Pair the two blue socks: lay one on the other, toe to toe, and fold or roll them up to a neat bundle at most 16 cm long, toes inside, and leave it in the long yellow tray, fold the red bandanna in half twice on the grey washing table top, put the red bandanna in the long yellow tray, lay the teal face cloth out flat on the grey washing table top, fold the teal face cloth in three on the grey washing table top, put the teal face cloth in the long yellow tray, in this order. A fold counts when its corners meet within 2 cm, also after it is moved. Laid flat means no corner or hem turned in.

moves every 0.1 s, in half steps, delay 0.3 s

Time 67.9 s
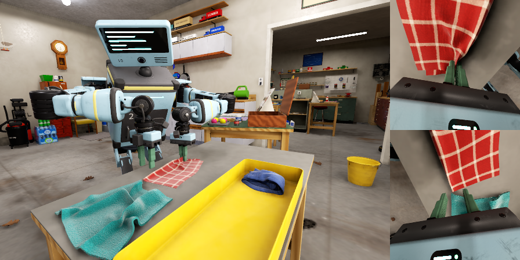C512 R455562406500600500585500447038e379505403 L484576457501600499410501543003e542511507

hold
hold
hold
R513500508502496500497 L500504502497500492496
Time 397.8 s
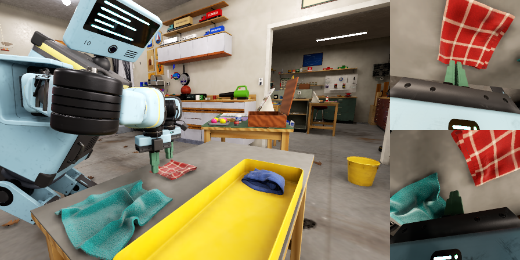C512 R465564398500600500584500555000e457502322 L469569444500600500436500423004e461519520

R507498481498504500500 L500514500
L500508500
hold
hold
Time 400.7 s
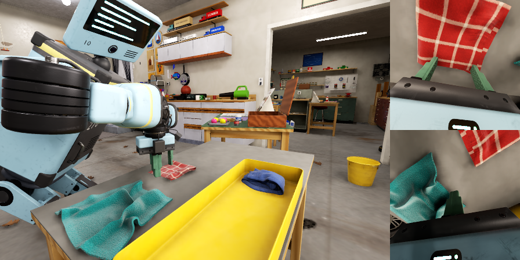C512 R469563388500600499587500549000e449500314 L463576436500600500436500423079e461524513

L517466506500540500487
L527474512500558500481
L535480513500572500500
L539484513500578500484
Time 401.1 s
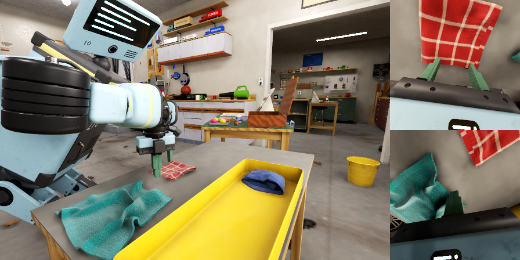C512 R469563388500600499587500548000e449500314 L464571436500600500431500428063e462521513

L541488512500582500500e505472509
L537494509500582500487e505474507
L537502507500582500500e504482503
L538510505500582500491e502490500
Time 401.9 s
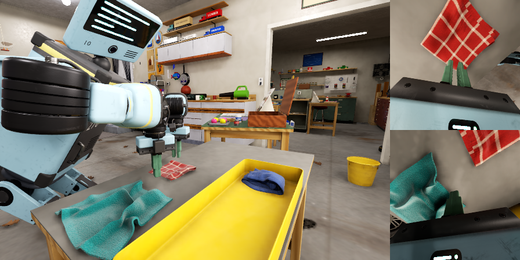C512 R469563388500600499587500548000e449500314 L479566441499600500405499531008e464511516

L508502501500518500500
L504500501500508500503
L500500500498502500503
L500500500500500500503
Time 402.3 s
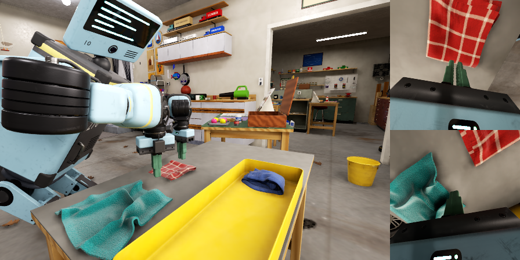C512 R469563388500600499587500548000e449500314 L484568441500600500426500567008e464511515

L500500500500500500496
hold
hold
hold
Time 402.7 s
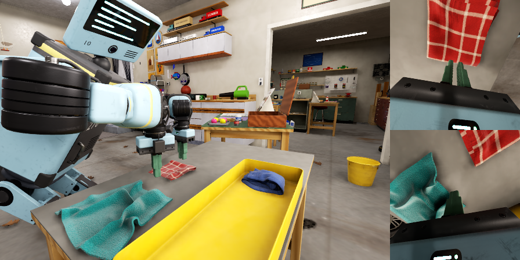C512 R469563388500600499587500549000e449500314 L485568441500600500428500569012e464511515

hold
L500506500
L500510500
L500516500
L500522500
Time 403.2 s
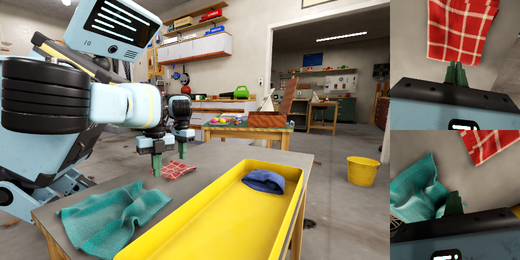C512 R469563388500600499587500548000e449500314 L485568441500600500428500569004e464511515

L500526500
L500524500
L500518500
L500512500
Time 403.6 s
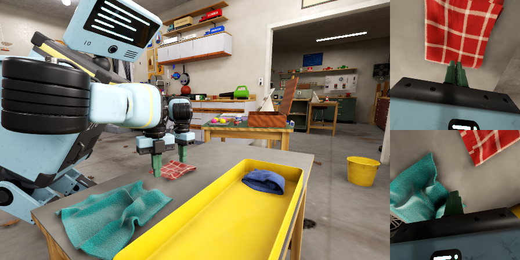C512 R469563388500600499587500548000e449500314 L485572441500600500428500569004e463512515

hold
L500502500
hold
hold
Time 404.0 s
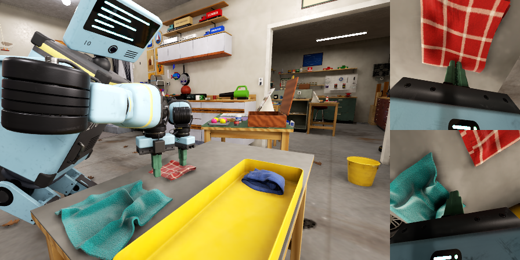C512 R469563388500600499587500548000e449500314 L485576441500600500428500569004e463515515

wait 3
L500502500
L500504500
L500506500
L498506502500500500512
L493506505
L490506511500500500519
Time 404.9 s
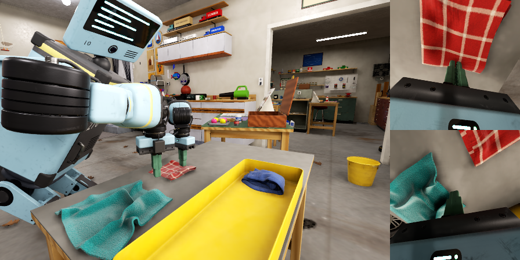C512 R469563388500600499587500548000e449500314 L485576441500600500428500569004e463515515

L488506512
L488506512502498500516
L486506514
L488506512500500500512
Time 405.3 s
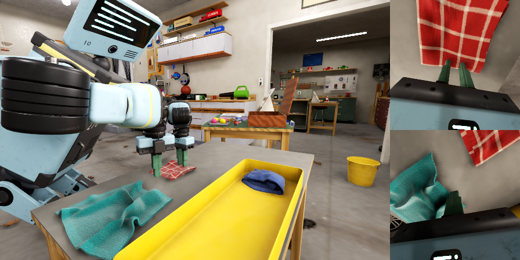C512 R469563388500600499587500548000e449500314 L484576442500600500428500570021e463515516

R500500500 L490506513
L492506511502500500504
L493506507
hold
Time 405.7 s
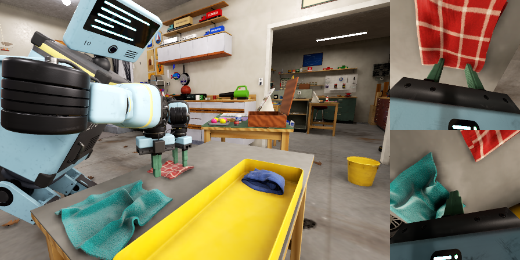C512 R469563388500600500587500548000e449500314 L481576444500600500428500569054e462515519

L497504504
hold
hold
hold
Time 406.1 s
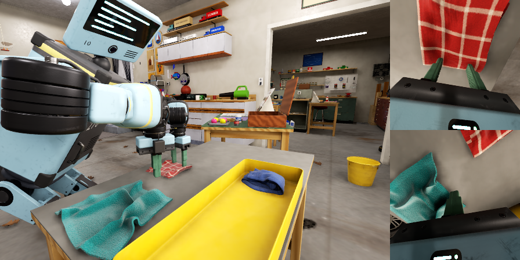C512 R469563388500600499587500548000e449500314 L480576446500600500428500569057e462516520

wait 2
L498498502
L497492504
L495484509
L488480512
L484488516
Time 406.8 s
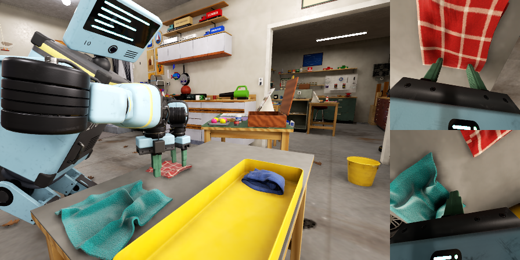C512 R469563388500600499587500548000e449500314 L480576446500600500428500569058e462515520

L483500518
L486512512
L493518505
L498516502
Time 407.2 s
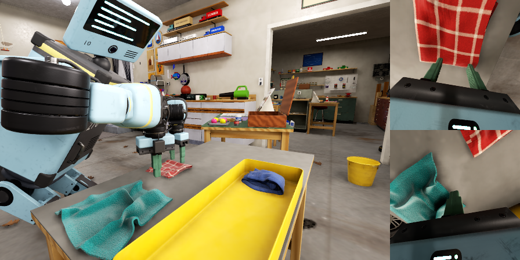C512 R469563388500600500587500549000e449500314 L477572448500600500428500569058e461514523

L500510502
hold
L500502500
hold
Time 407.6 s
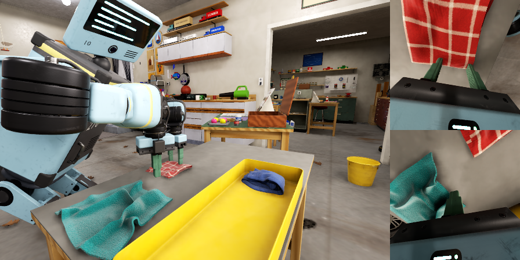C512 R469563388500600499587500548000e449500314 L476575450500600500428500569058e461516525

hold
L500502500
L500504500
hold
L500504500
L504504501
L508504503
L517504506498500500500
L527504510
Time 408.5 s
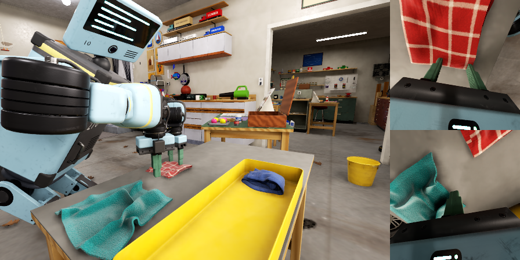C512 R469563388500600499587500548000e449500314 L476576450500600500428500569058e460516525

L535504511500500500500
L540504514
L540504514
L539504513
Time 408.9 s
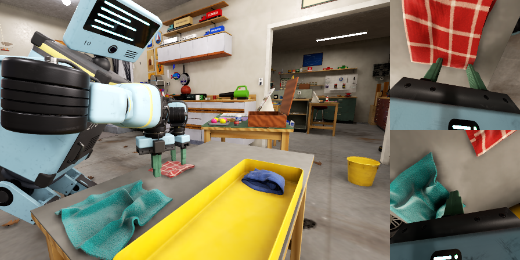C512 R469563388500600499587500549000e449500314 L479576451499600500428500569058e460516526

L533504511
L523504509
L515504506
hold
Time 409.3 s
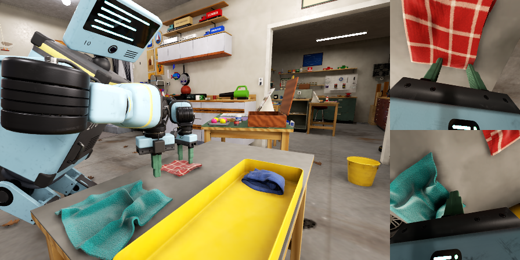C512 R469563388500600499587500549000e449500314 L487576454499600500428499569058e460515526

hold
hold
R501500508 L502498500
R501500520500496500500 L502490500
R501502538500492500500 L504480503500500498500
